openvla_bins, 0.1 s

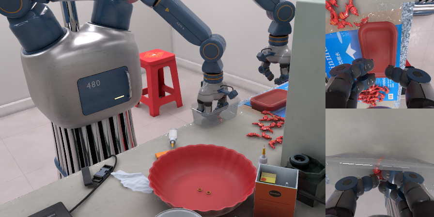R 163 18 1098, 7 90 43, -79 31 -52, 0, tips 0 -13 108, 16 12 111, -15 8 110. L 376 -102 1142, 7 90 43, -60 -30 74, 16, tips 0 20 108, 15 -19 110, -15 -18 109. Camera 519, -7 -90 -43

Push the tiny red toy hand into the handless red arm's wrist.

128 127 127 128 128 128 0 128 128 128 128 128 128 128 128 128 128 128 128 128 128 128 36 128 128 128 128 128 128 128 128 128
